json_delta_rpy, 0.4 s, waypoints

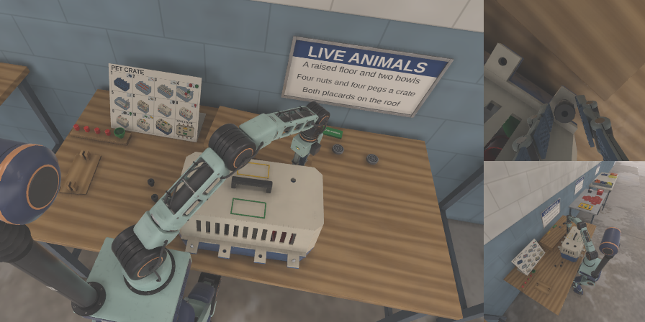R 518 -414 189, 0 0 -100, 80 -60 -1, 36. Base. Camera -223 -269 1192, 58 6 -81, 17 -98 5

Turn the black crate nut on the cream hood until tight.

{"arm": {"position": {"x": 0.5, "y": 0.0, "z": 0.4}, "rotation": {"roll": 0.0, "pitch": -0.5, "yaw": 1.1}, "grip": 0.13}}
